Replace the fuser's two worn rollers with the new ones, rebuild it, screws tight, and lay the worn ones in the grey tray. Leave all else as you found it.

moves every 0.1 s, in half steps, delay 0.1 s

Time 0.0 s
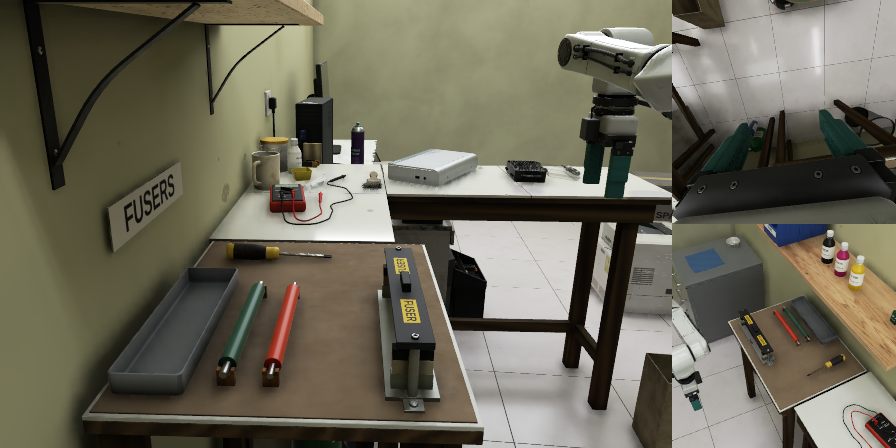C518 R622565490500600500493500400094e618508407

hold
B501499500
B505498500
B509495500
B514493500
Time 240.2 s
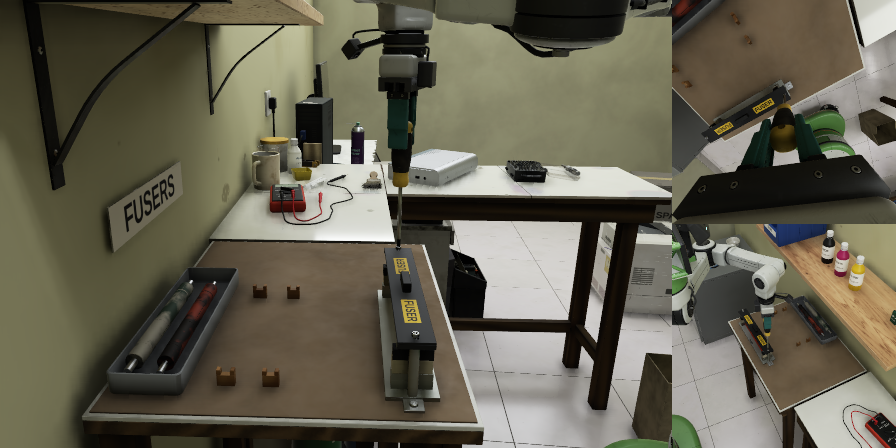C518 R528540462500600500547500588031e556491385

R500504503500530500500
hold
R500504500
hold
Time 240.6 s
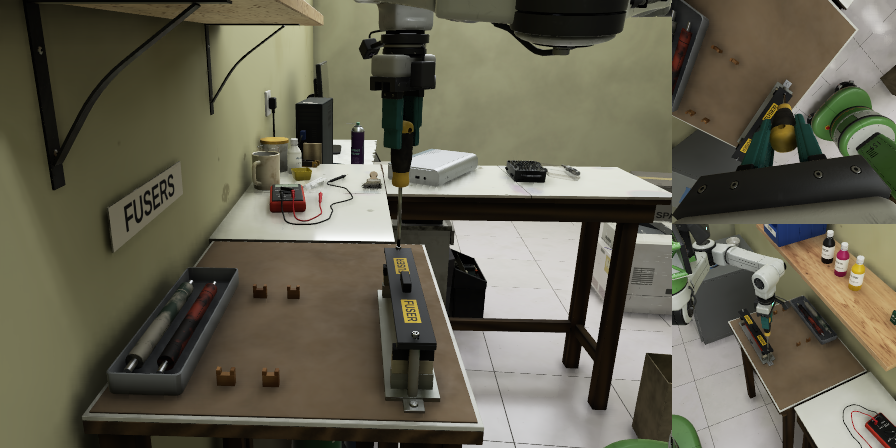C518 R528540462500600500572500569031e556491385

R500500500
R501492501e498508504
R500488500500476500500e500506500
R500492500500430500500e499496501
R500498500500396500500e499492501
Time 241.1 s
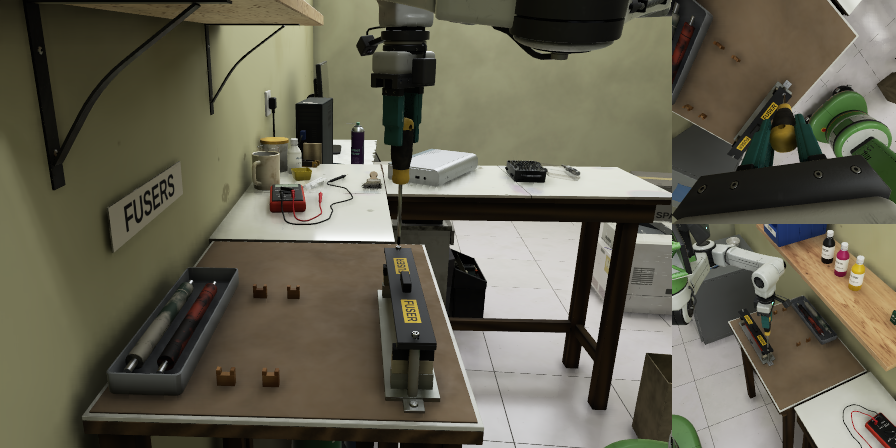C518 R528539462500600500563500578031e556492385

R500498500500384500500
R501498499500380500500
R501498499500380500500e503498497
R501500499499382501500e500484497
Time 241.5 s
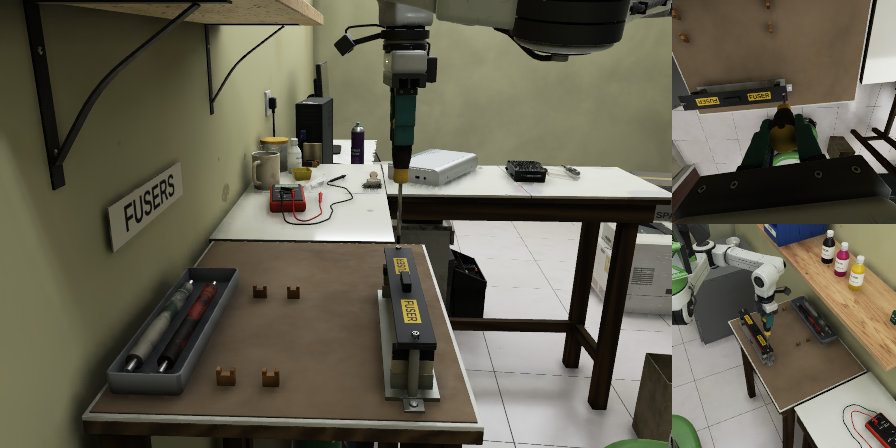C518 R528539462500600500484500599031e556492385

R501500499497382500500
R501500501500380500500
R501498501500380500500e501510499
R501498501500382500500e500500500
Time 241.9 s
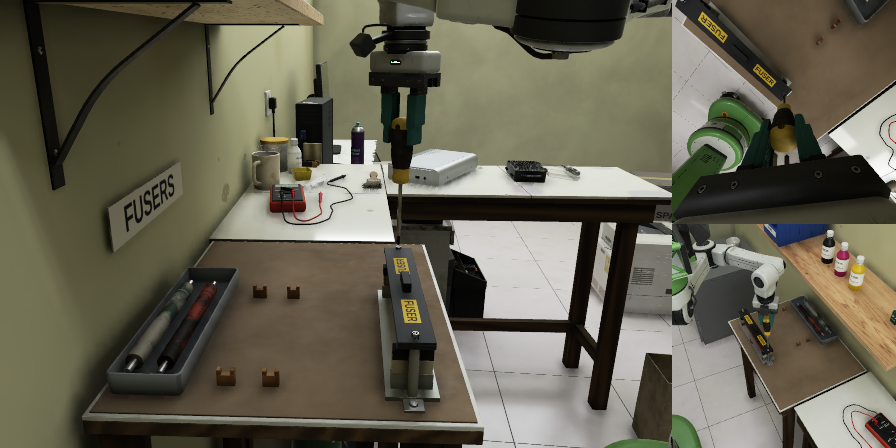C518 R529539462500600500415500553031e556492385

R501498501500382500500e500488497
R501500501500382500500
R500500500499382499500
R500500500500380500500e500510503
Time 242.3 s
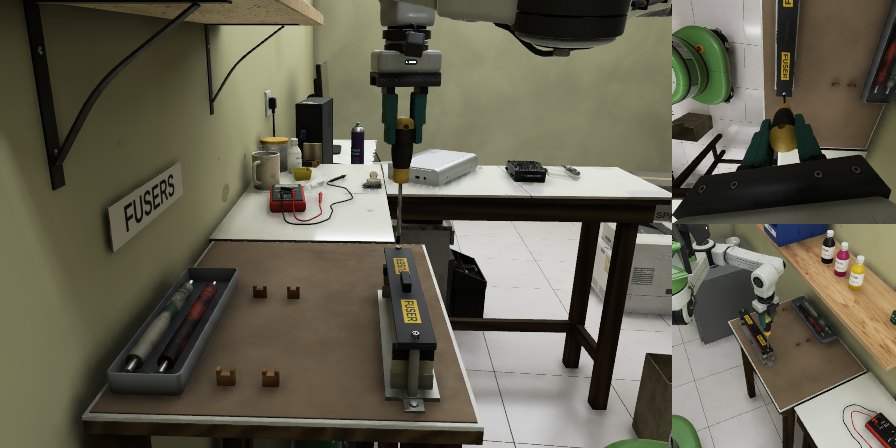C518 R529539462500600500404500471031e556491385

R500498500500380500500e500492500
R501498501500382500500e500488497
R501500501500382500500
R499500501500380500500e500506500
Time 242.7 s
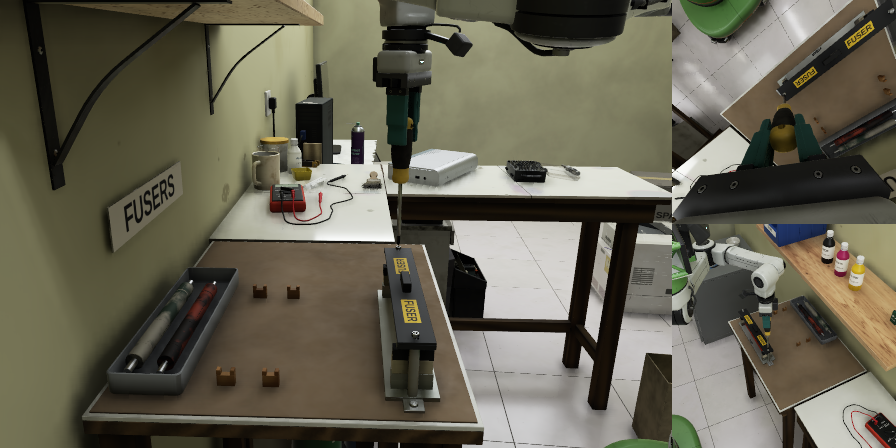C518 R529539462500600500459500409031e556491385

R499498501500380500500
R500498500499382499500e497490500
R500498500500382500500
R500504500500406500500e501498499
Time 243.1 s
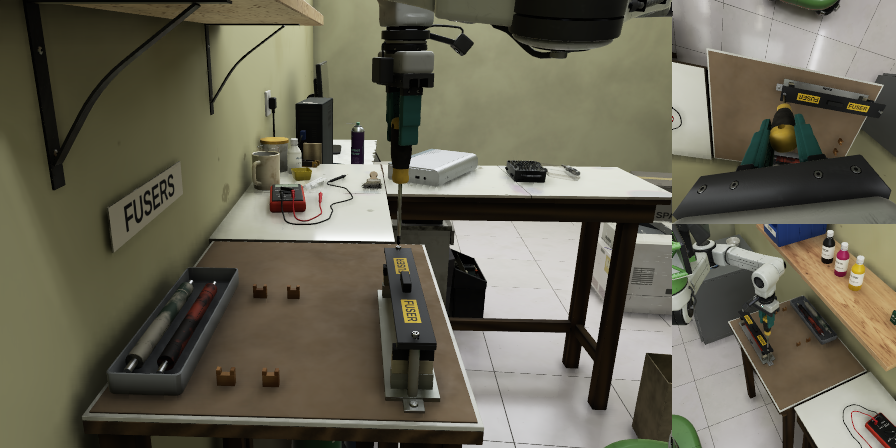C518 R529539462501600500542500409031e556491385

R500512500500452500500
R500512500500512500500
R501506501500570500500
R501504501500606500500
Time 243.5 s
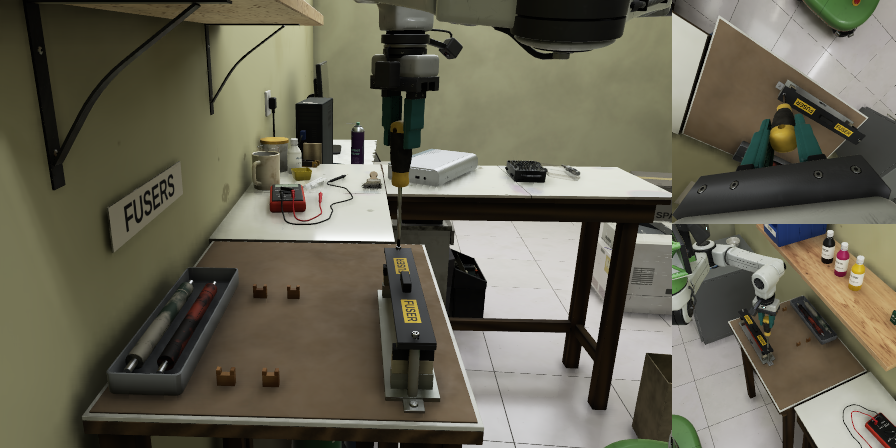C518 R529540462500600500559500419031e556492385

R500504500500618500500
R501504499500620500500
R501504499500622500500
R500504500500622500500
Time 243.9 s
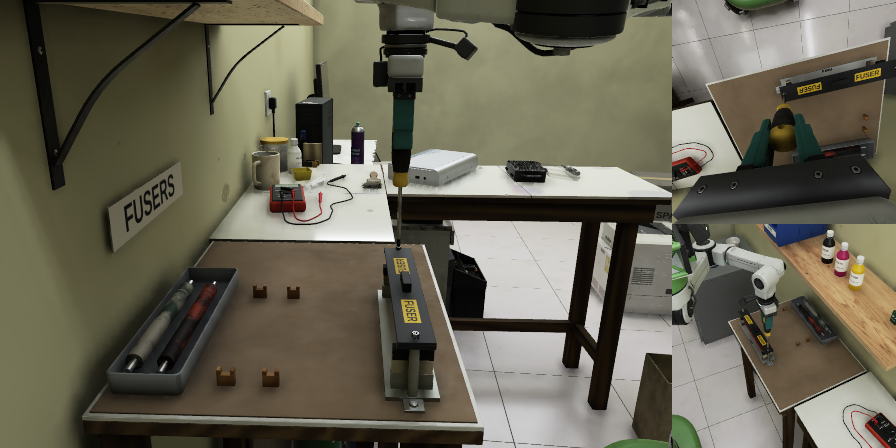C518 R529540462500600500481500402031e556491385

R500504500500622500500e501508499
R500504500500622500500
R500504500501620501500
R500504500500620500500
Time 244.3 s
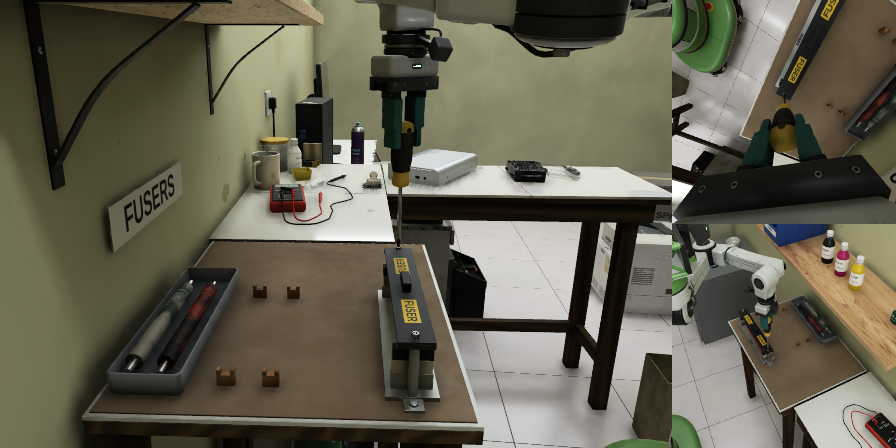C518 R529540462501600500413500451031e556491385

R500504500500622500500e501506499
R499504499500622500500
R499504499503620500500
R500504500501620501500
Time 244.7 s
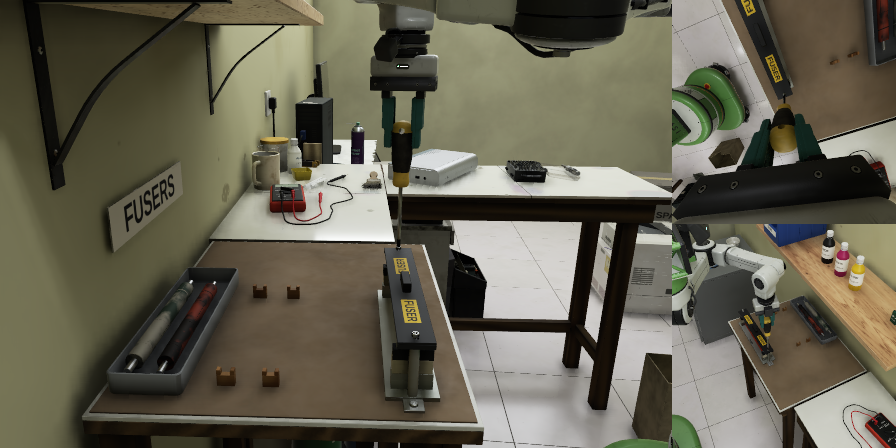C518 R529540462501600500406501533031e556491385

R500504500501622501500e503506500
R499504501500622500500
R499504501500622500500
R499504501500622500500
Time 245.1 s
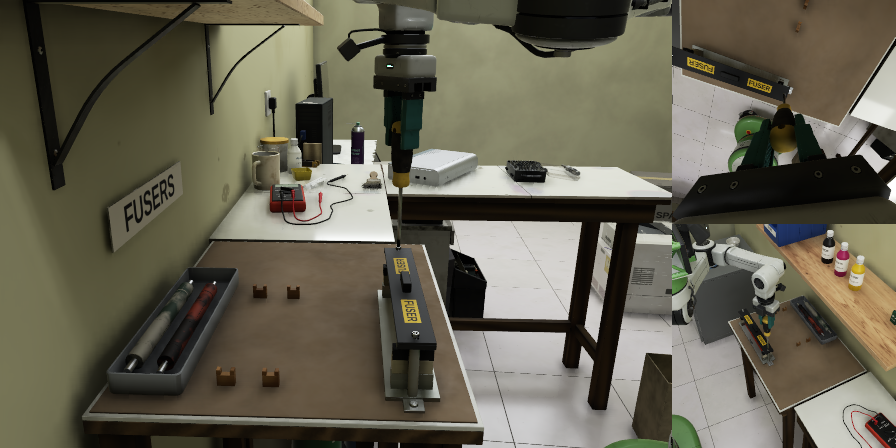C518 R528540462501600500463501593031e556491385

R500504500503622500500e504508499
R500504500503620500500
R501504501501620501500
R500504503500596500500
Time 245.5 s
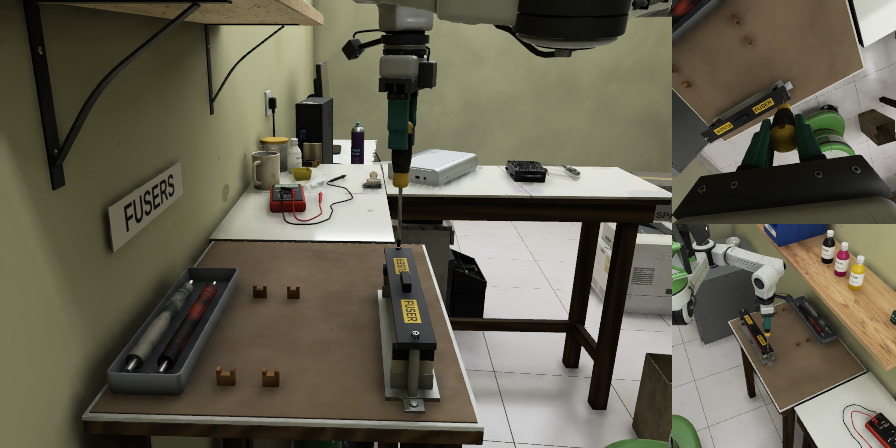C518 R528540462500600500546500589031e557491385

R499504501500550500500
hold
hold
hold
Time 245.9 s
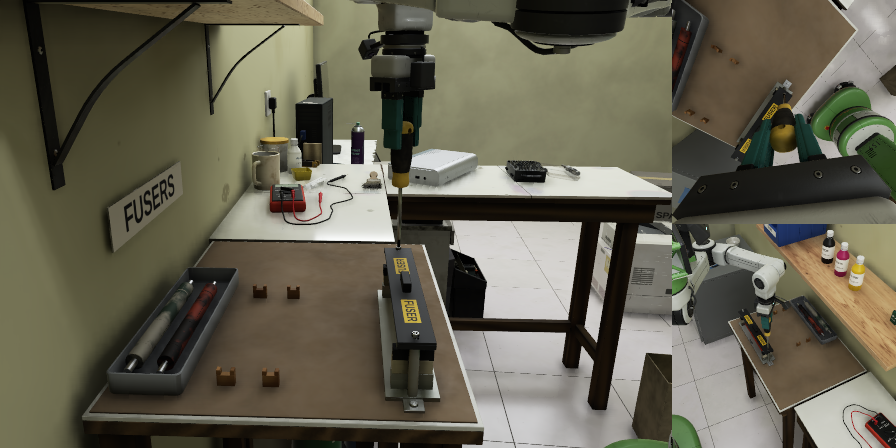C518 R528540462501600500572500570031e556490385

R501496501500502500500
R500490500500494500500e501510499
R500490500500454500500e501510499
R500494500500410500500e500500500
R501498499499388501500e500496500
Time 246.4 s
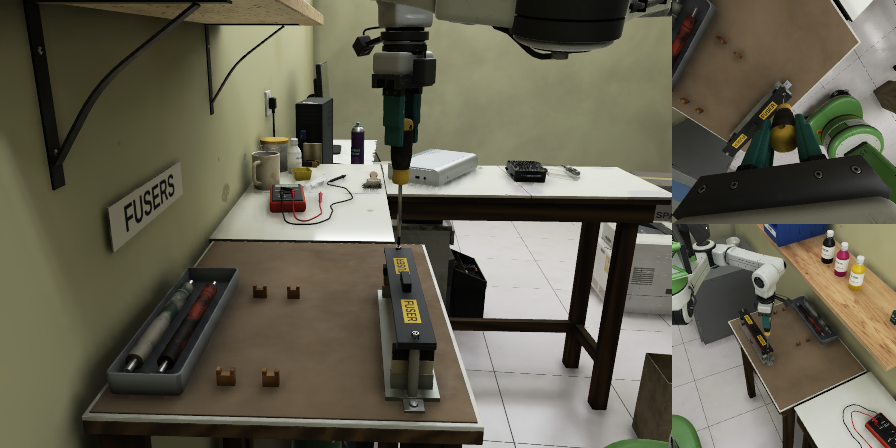C518 R528539462501600500555500583031e556492385

R501498499499382501500
R501500499500380500500e501506501
R500498500500382500500e502496496
R501498501500382500500e500488497
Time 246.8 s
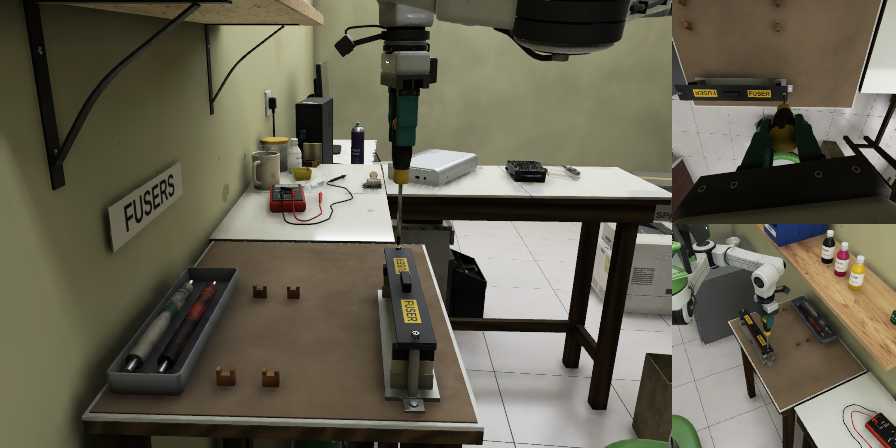C518 R528539462500600500474500597031e556492385

R501498501500382500500
R503500500500380500500
R501500499500380500500e501508501
R500500500499382499500e497488500
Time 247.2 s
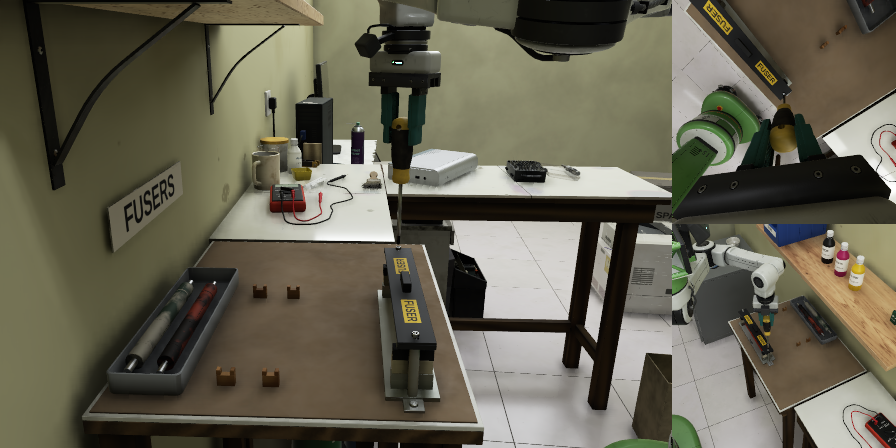C518 R529539462500600500410500543031e557492385

R501498501499382499500
R501498501499382501500e497498503
R501500501499380501500
R500500500500380500500e501504499
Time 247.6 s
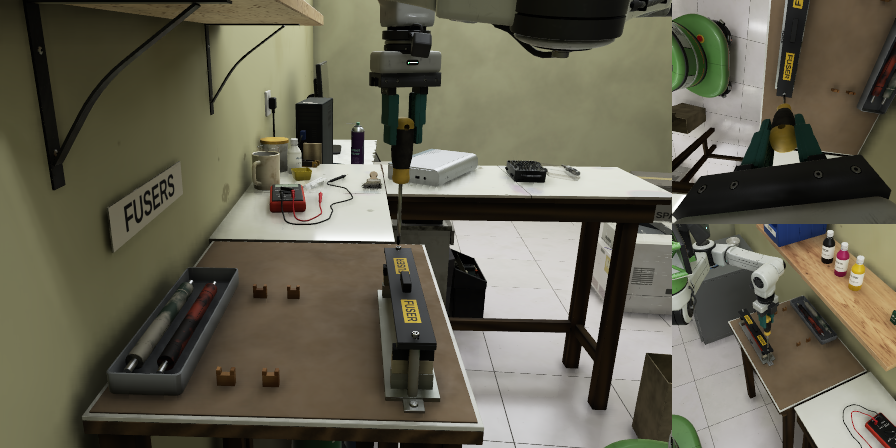C518 R529539462500600500408500461031e556491385

R500498500500382500500e502494496
R500498500500382500500e499490501
R500500503500382500500
R500500503500380500500e499508501
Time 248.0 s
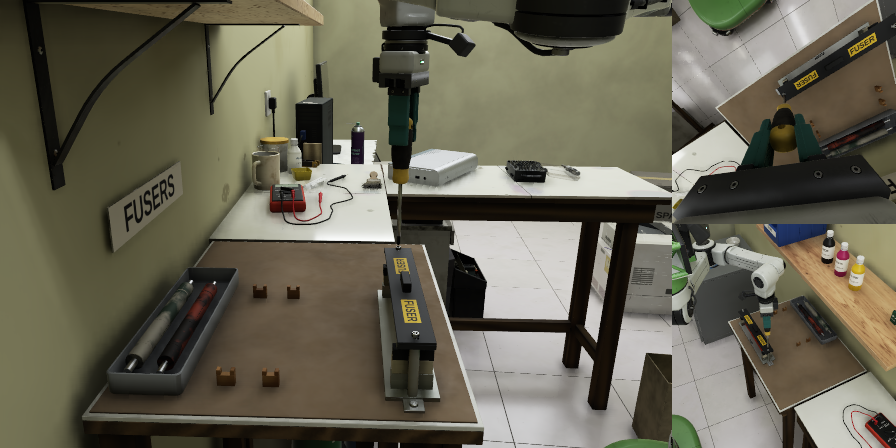C518 R529539462500600500469500405031e556491385

R500498500500380500500
R500498500500382500500e500492500
R500500500500390500500
R500508500500428500500e501496499
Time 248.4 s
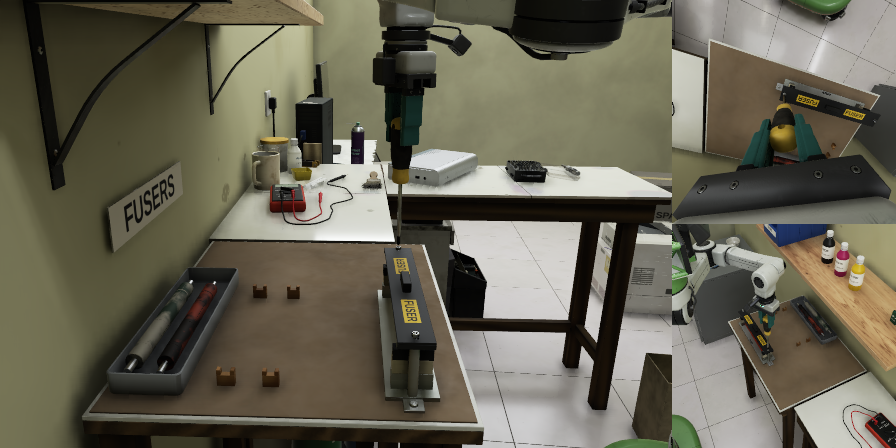C518 R529539462500600500551500414031e556492385

R500514500500478500500
R500510500500542500500
R500504500500592500500
R500504500500616500500
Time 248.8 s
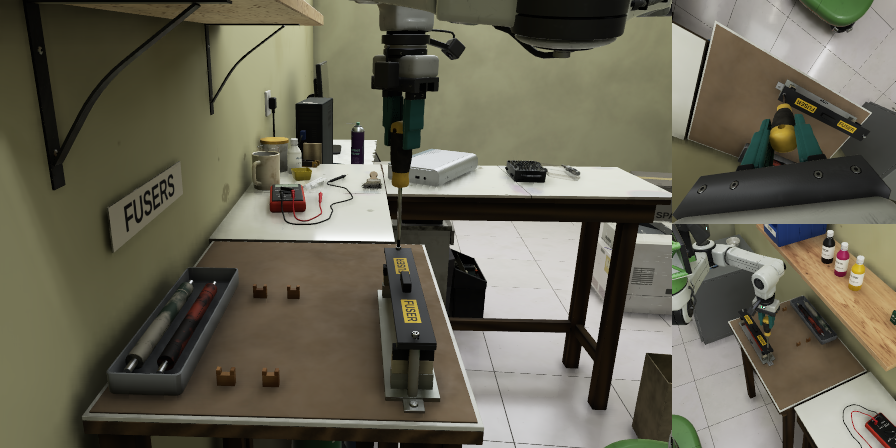C518 R529540462500600500552500414031e556491385

R500504500500620500500
R500504500500620500500
R501504499501622501500
R501504499501622501500e503512503
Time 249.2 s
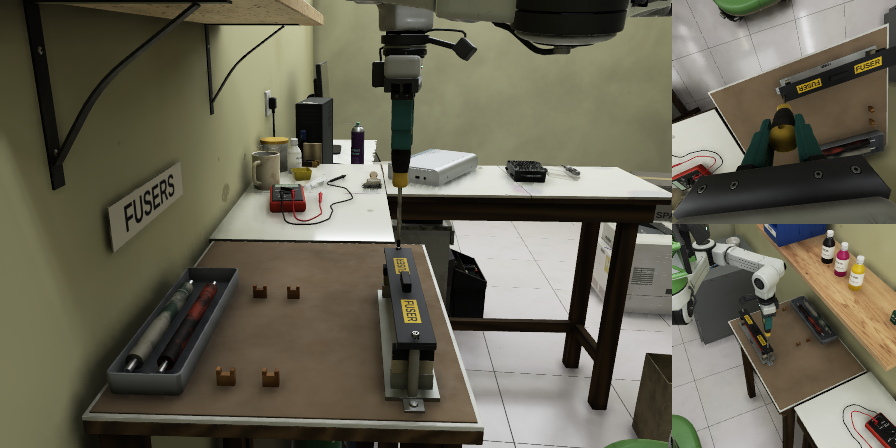C518 R529540462501600500470500405031e556490385

R500504500500622500500
R500504500500620500500
R500504500501620501500
R500504500501622501500
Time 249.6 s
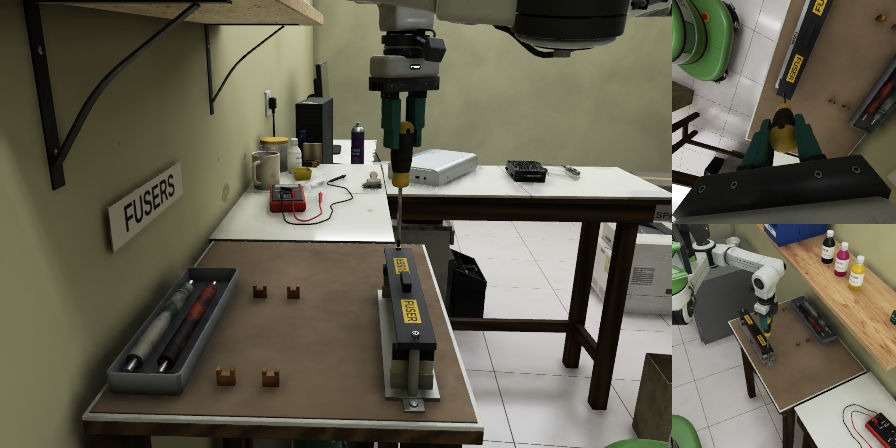C518 R529540462501600500408500460031e556491385

R500504500500622500500
R500504500500622500500
R500504500501620501500
R500504500503620500500e504518502
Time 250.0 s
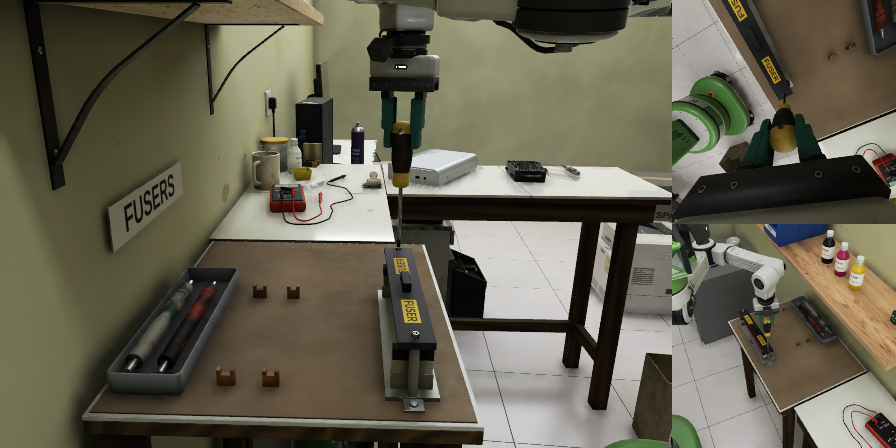C518 R529540462500600500410501543031e556490385

R499504501501622499500
R499504501500622500500
R499504501501622501500
R500504500503622500500
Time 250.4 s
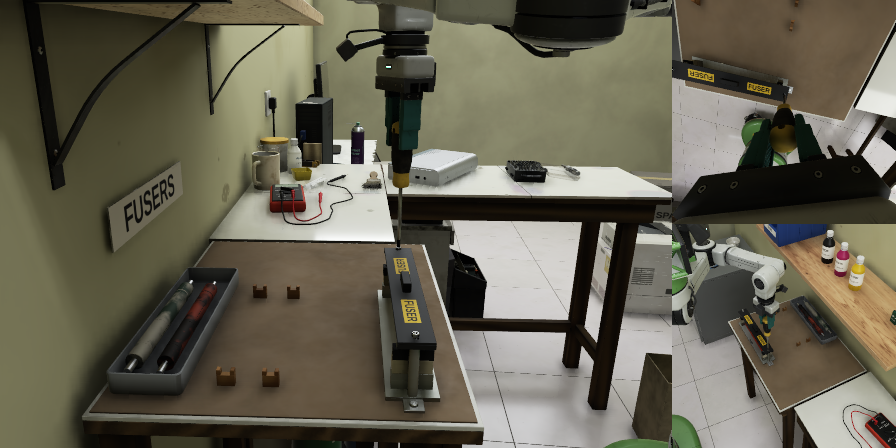C518 R529541462500600499474501596031e556491385

R499504501501620499500
R500504503500620500500
R501504501500614500500
R500504500501574501500
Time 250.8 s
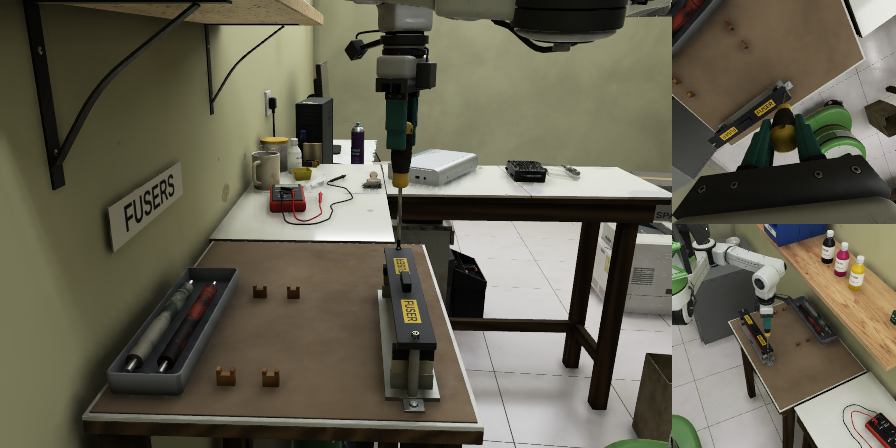C518 R528541462500600499555500583031e556490385

R500504500501530499500
hold
R501504501500502500500
hold
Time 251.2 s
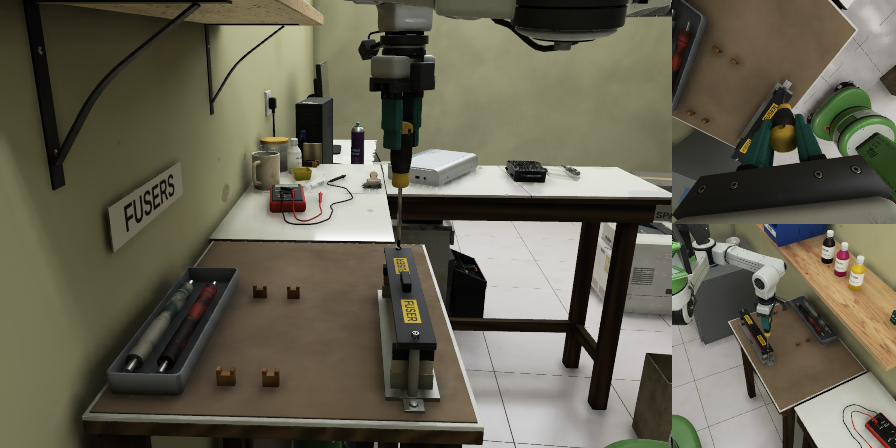C518 R528541462500600500572500569031e556490385

R500500500
R500492500e500512503
R500488500500476500500e500520503
R500492500500430500500e500514503
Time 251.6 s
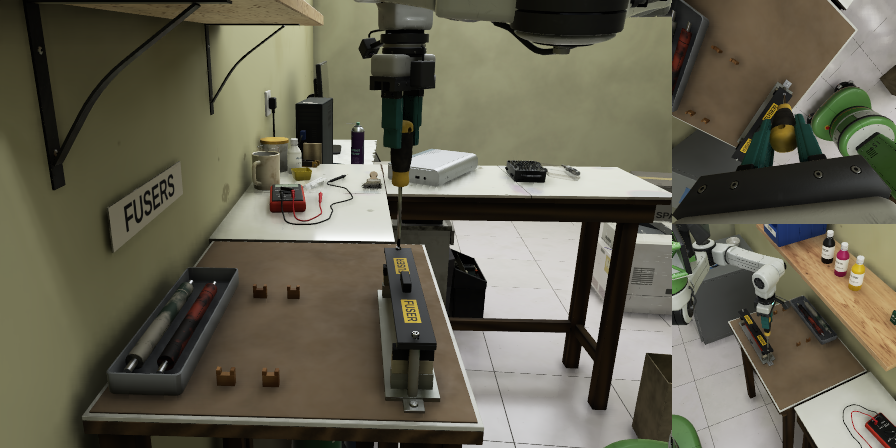C518 R528540462500600500571500570031e556490385

R500498500500396500500e500494500
R501500499500384500500
R501498499499382501500e500500500
R501498499499380501500
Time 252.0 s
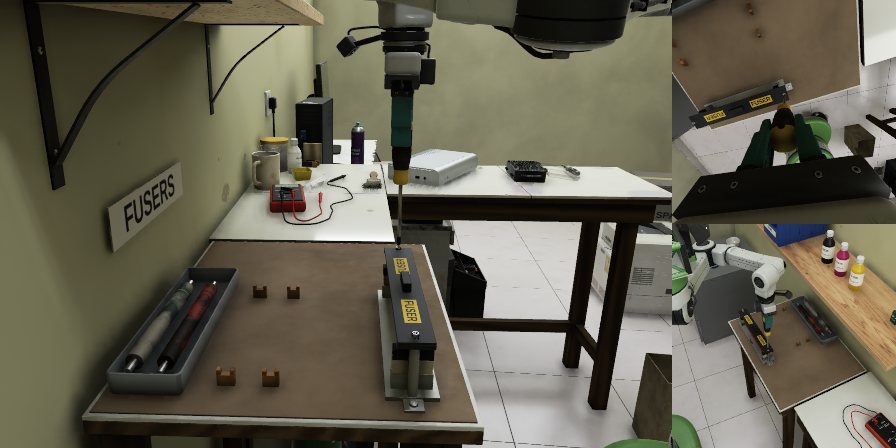C518 R528539462500600500506500600031e556492385

R503498500500380500500e500492500
R501500501500382500500e499486499
R500500500500382500500
R500498500500382500500
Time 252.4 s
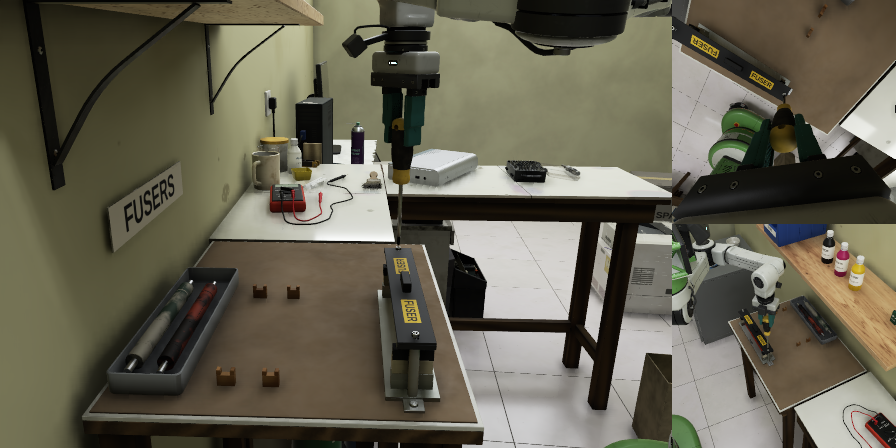C518 R529539462500600500429500570031e556491385

R503498500500380500500e500508503
R501498501500380500500e500488497
R501500501500382500500
R500500500499382499500e497500503
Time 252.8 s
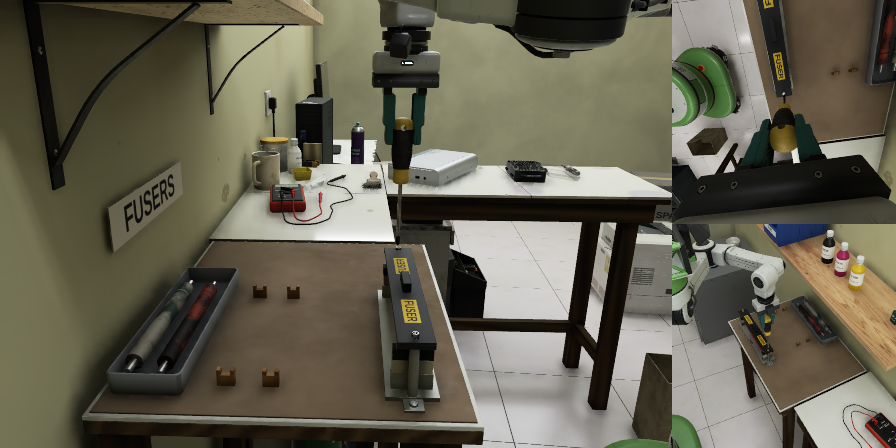C518 R529539462500600500400500492031e557491385

R501500501500382500500
R500498500500380500500e498502504
R500498500500380500500e499490501
R500498500500382500500
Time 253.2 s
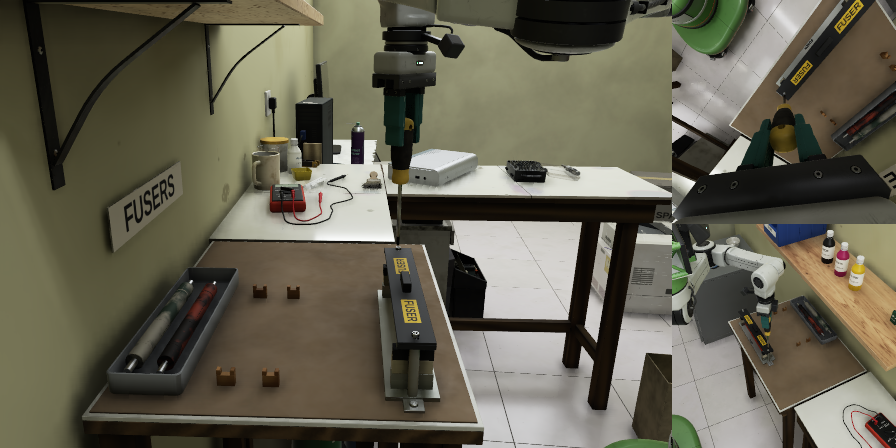C518 R529539462500600500441500419031e556492385

R501500501500382500500e500502500
R500500503500382500500
R499498501500380500500e497494503
R500498500500380500500e499488501
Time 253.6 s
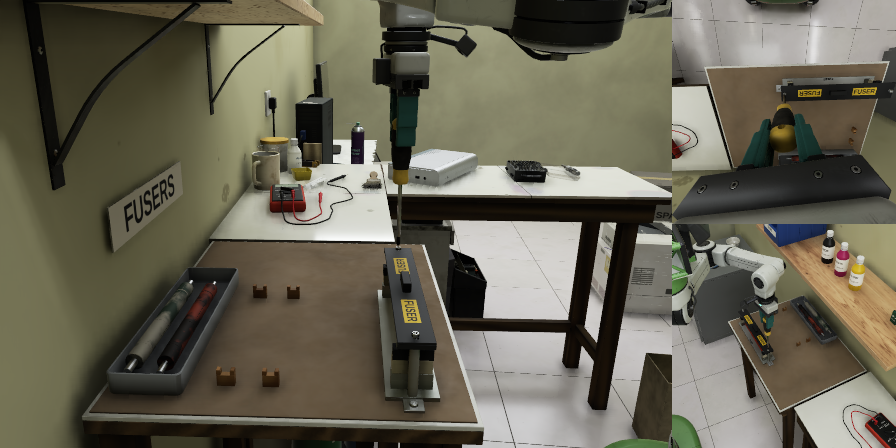C518 R529539462500600500522500402031e556492385

R501504499500406500500
R500512500500452500500
R500512500500512500500
R500506500500570500500
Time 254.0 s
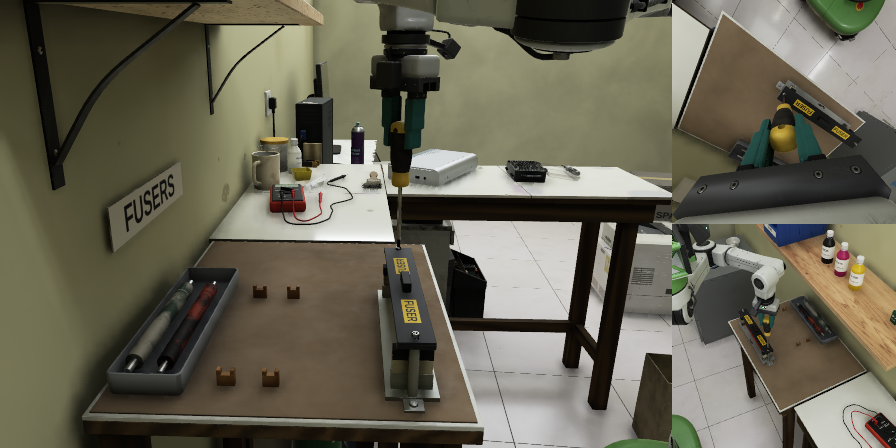C518 R529541462500600500568500427031e556492385

R500504500500606500500e502492496
R500504500500620500500e500500500
R500504500500622500500
R500504500500620500500
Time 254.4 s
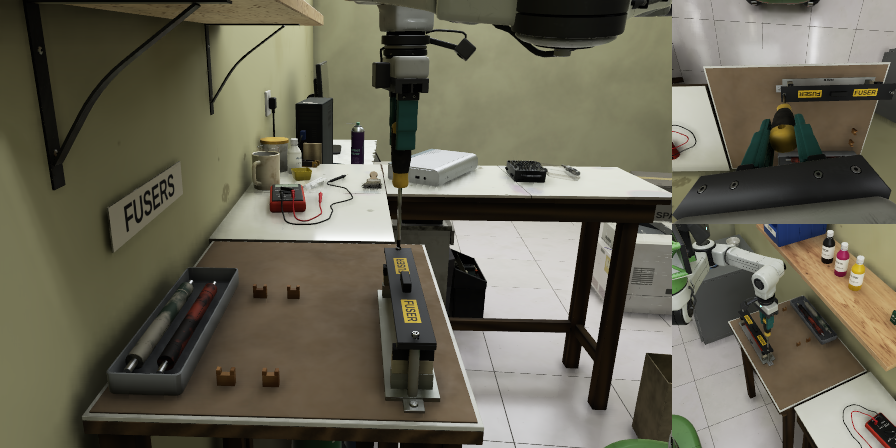C518 R529541462501600500501500400031e556491385

R501504499500620500500
R501504499501622501500
R500504500501622501500
R500504500500622500500
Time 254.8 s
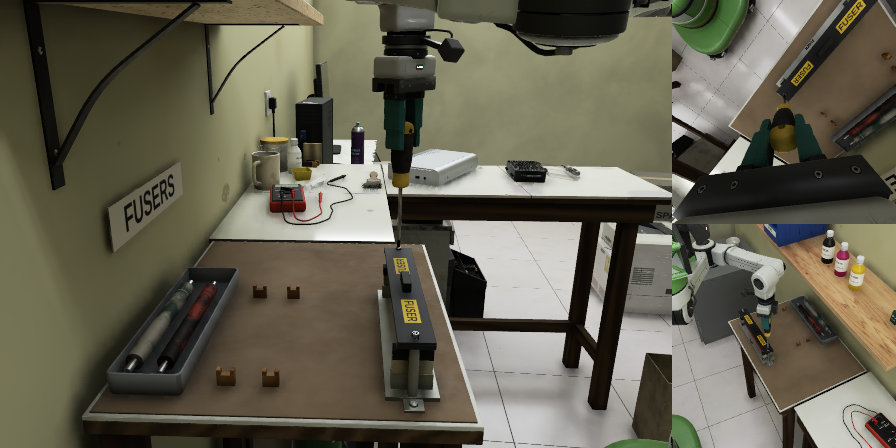C518 R529541462500600500425500433031e557491385

R500504500500622500500e500512503
R499504499501620501500
R499504499501620501500
R500504500500620500500
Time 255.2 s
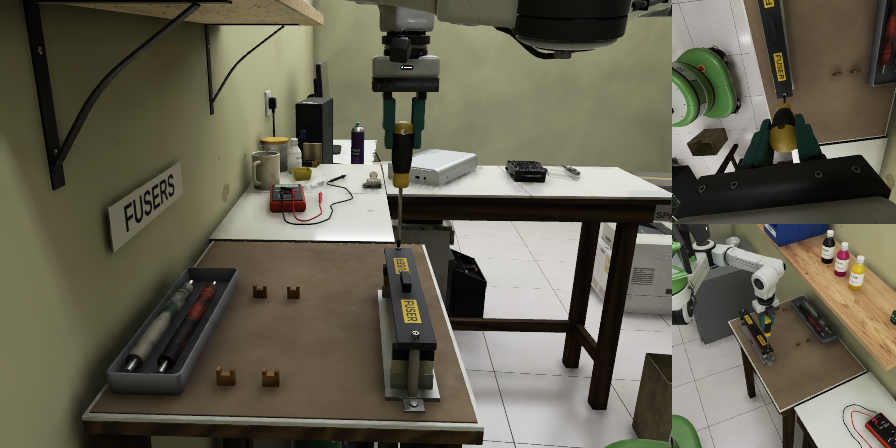C518 R529541462501600500401501512031e557491385

R499504501500622500500
R499504501500622500500e500508500
R500504500503622500500
R500504500503620500500
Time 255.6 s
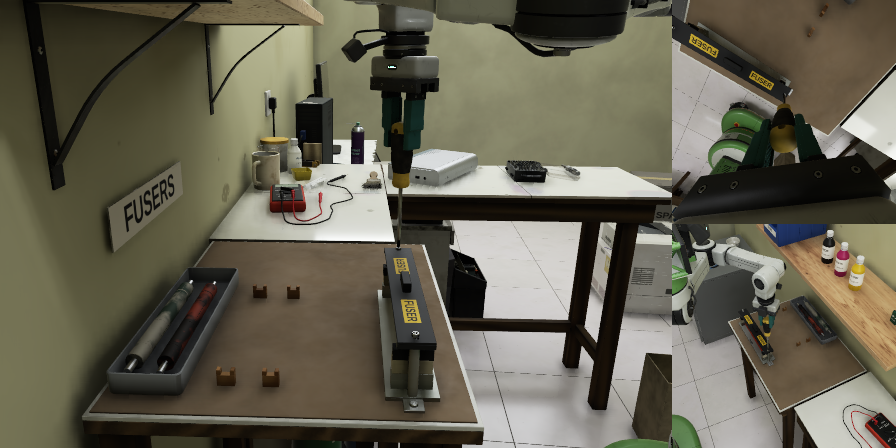C518 R529541462501600499445501583031e556491385

R499504501501620501500
R499504501500622500500
R499504501500622500500
R501504501501622501500
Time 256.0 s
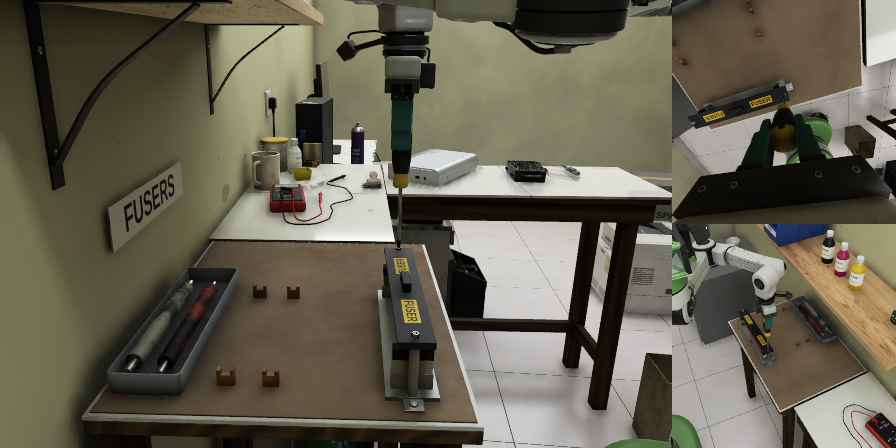C518 R528541462501600500527500596031e556490385

R501504501501596501500e503520503
R500504500500550500500
hold
hold
